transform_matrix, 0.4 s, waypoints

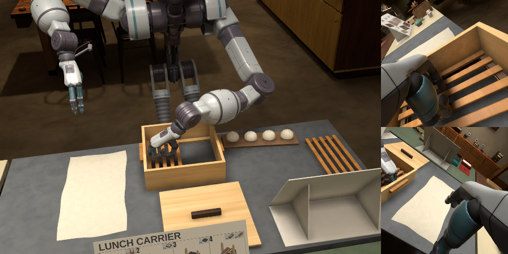R 494 -488 270, 0 0 -100, 100 0 0, 119, tips 21 -14 152, 30 130 154, 6 130 155. L 664 -177 29, -3 1 -100, 1 100 1, 3, tips 25 -40 132, 27 -73 134, 9 -54 90. Base. Camera 2047 -290 1125, -82 14 -56, 20 98 -4
right matrix: 0.000 1.000 0.002 0.494 1.000 0.000 0.000 -0.488 0.000 0.002 -1.000 0.270; gripper: 0.119; thumb: 0.021 -0.014 0.152; index: 0.030 0.130 0.154; middle: 0.006 0.130 0.155
left matrix: -1.000 0.015 -0.025 0.664 0.015 1.000 0.012 -0.177 0.026 0.012 -1.000 0.029; gripper: 0.003; thumb: 0.025 -0.040 0.132; index: 0.027 -0.073 0.134; middle: 0.009 -0.054 0.090
base: 0.000 0.000 0.000

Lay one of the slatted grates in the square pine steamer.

right matrix: 0.000 1.000 0.001 0.494 1.000 0.000 0.000 -0.488 0.000 0.001 -1.000 0.270
left matrix: -1.000 0.012 -0.026 0.664 0.012 1.000 0.011 -0.177 0.026 0.010 -1.000 0.029; gripper: 0.005; thumb: 0.024 -0.041 0.133; index: 0.027 -0.077 0.136; middle: 0.009 -0.054 0.093
